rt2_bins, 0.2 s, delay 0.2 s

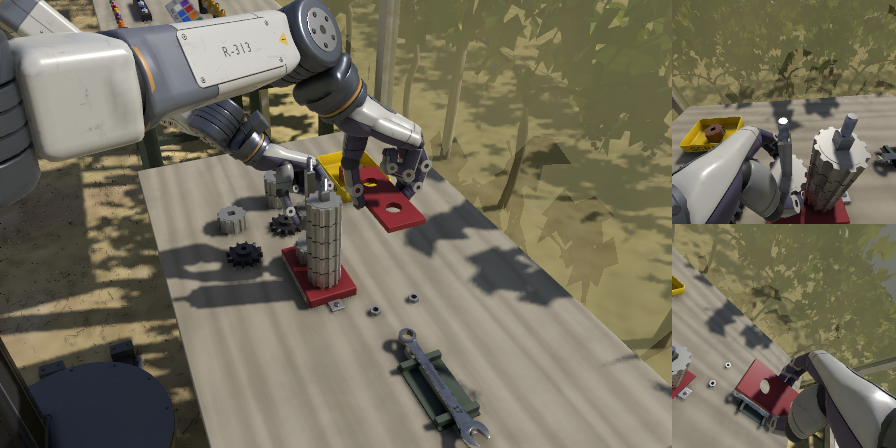R 551 -392 303, 0 -14 -99, 100 0 0, 45, tips 15 16 124, 23 76 126, 6 76 125, -10 43 56, -22 41 51. L 544 -164 123, 12 -52 -85, -97 -26 2, 50, tips 15 -11 124, 24 -75 125, 7 -76 125, -10 -43 56, -22 -42 51. Base. Camera 274 -877 677, 32 73 -61, 92 -40 1

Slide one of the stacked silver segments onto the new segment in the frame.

0 128 128 128 128 128 128 176 128 128 128 128 128 128 128 128 128 128 128 128 128 128 128 129 128 119 128 128 128 162 128 128 128 128 128 128 128 128 128 128 128 128 128 128 128 128 128 128
